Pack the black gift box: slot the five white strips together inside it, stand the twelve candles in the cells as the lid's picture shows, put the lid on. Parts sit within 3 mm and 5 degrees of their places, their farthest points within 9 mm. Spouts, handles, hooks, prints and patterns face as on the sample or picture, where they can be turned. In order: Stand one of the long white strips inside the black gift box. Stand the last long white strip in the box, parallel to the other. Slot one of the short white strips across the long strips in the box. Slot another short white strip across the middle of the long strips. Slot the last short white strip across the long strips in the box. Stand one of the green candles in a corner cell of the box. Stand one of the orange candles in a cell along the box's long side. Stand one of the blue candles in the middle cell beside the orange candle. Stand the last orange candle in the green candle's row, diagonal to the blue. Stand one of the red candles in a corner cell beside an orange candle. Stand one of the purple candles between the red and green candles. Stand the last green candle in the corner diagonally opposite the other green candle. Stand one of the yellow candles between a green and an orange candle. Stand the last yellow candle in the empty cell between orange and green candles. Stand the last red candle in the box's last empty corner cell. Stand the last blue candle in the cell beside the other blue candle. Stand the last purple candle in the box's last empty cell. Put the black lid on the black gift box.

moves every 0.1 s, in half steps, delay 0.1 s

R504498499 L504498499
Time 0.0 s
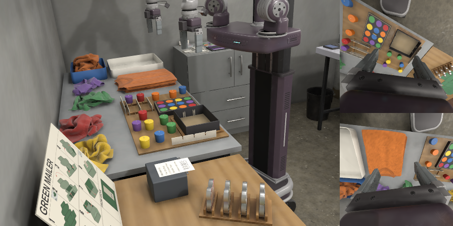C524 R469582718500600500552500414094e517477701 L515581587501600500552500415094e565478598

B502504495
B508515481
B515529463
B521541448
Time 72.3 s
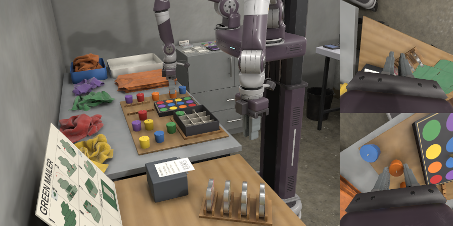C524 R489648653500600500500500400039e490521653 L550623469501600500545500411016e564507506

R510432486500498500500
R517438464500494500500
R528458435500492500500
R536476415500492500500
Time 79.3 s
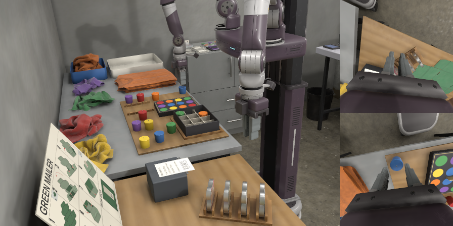C524 R502642667500600499526499403046e496515668 L551623469501600500545500411016e564507506

R503516501500500500510
R504532501
R504532501
R503524501
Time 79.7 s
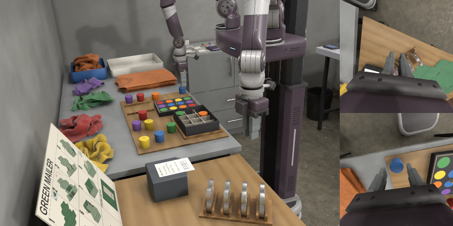C524 R502646667500600500526500403056e494519668 L551623469501600500545500411016e564507506

hold
R503502501
hold
hold
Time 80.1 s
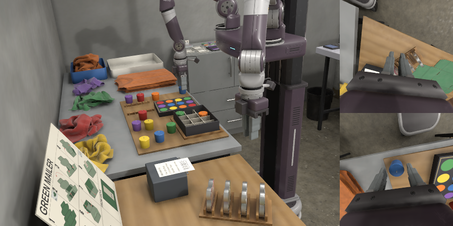C524 R502649667500600500526500403056e493522668 L550623470501600500545500411016e564507506

R501500502500500500460
R501500502500500500460
R501498502500500500460
hold
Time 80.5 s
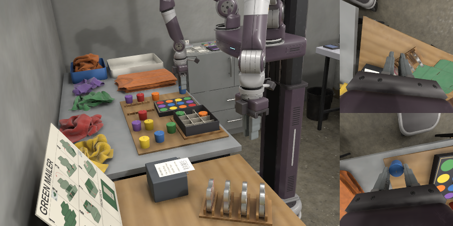C524 R502649667500600500526500403039e493523668 L550623469501600500545500411016e564507506

R501496502
R503478501
R502458499
R503440490
R504432475
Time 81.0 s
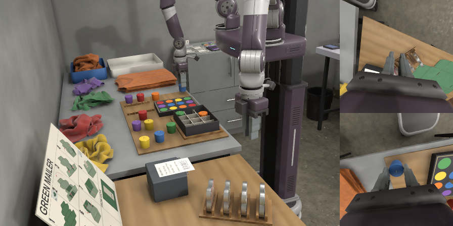C524 R502644667500600500526500403039e495518667 L550623470501600500545500411016e564507506

R508446444
R510470416500500500500
R507486402
R509496401
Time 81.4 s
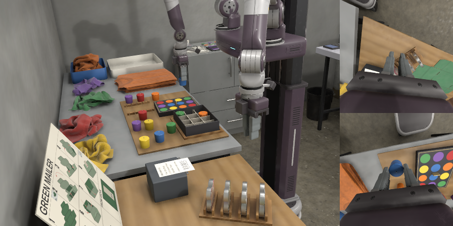C524 R503633655499600501526501403039e501506654 L551623470501600500545500411016e564507506

R509500401
R511500400
R512500402
R510500403
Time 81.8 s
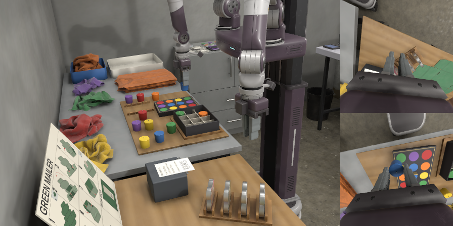C524 R505633633499600501526501403039e507506633 L550623469501600500545500411016e564507506

R507500413
R507500425e516502439 Le501502502
R505498430
R505500437
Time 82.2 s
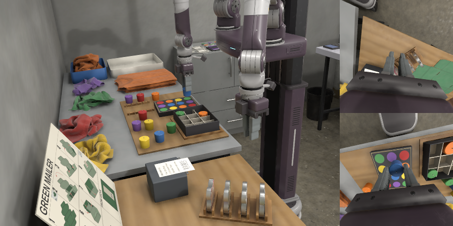C524 R507633614500600500526500403039e513506619 L551623469501600500545500411016e564507506

R505500443
R506498445
R507498436
R509500418
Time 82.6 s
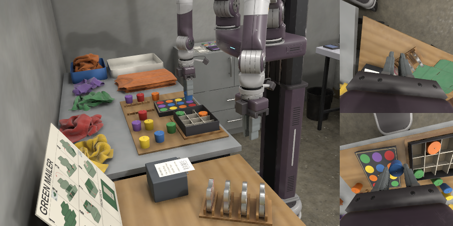C524 R508633600500600500526500403039e518508611 L551623469501600500545500411016e564507506

R511500405
R512502402
R510506414
R506510434
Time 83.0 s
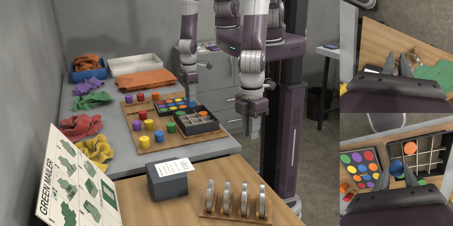C524 R510634581500600501526501403039e524512602 L551623469501600500545500411016e564507506

R506508462
R503502484
hold
hold
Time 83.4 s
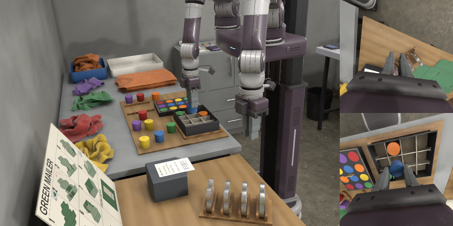C524 R511635570500600500526500403039e527516598 L550623469501600500545500411016e564507506

hold
hold
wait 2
R501512504
R501526504
